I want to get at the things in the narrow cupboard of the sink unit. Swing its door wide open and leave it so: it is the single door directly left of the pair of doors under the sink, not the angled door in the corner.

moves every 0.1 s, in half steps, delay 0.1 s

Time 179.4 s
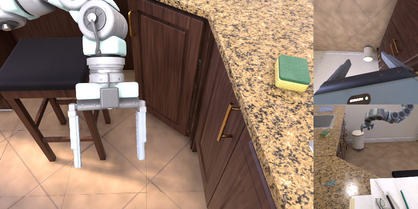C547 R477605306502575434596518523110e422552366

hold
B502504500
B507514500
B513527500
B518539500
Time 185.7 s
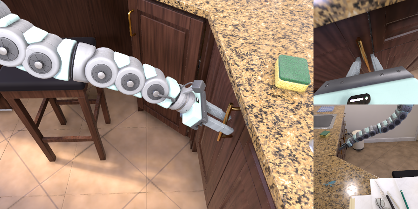C547 R553637352583555493492500400036e439577356

R500500500500502500464
hold
R500500500500500500500
hold
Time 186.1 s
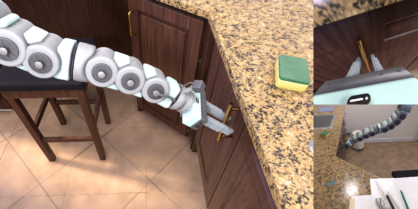C547 R553637352583555492491500400036e439578357

hold
hold
hold
hold
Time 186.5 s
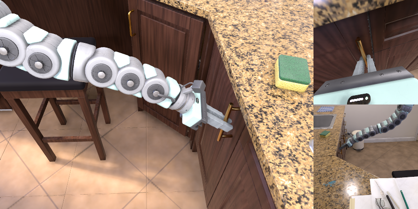C547 R553637352583555492491500400011e439577357

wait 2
R494500501
R486500503
R472500504500502500500
R456500506500502500500
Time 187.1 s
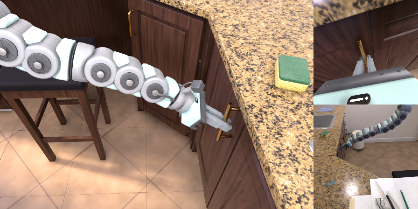C547 R552637352583555492490500400011e438578357

R439502511500504500500
R424502516499504502500
R411502525501506503500
R407502531501506503500
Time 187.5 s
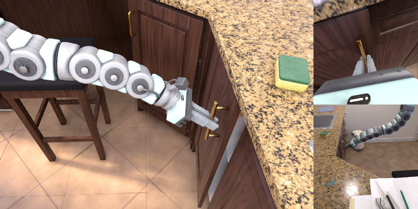C547 R541637354582555489486500401012e426582360

R407502538501506503500
R408502544502506501500
R411502551500506500500e416500565
R414502554501508503500e421490573
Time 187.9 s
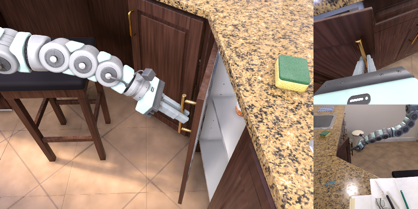C547 R520637361581557484481500402011e406584371

R419502560501506503500
R422502564501506503500
R427504567501506503500
R432504571501508503500e458450597
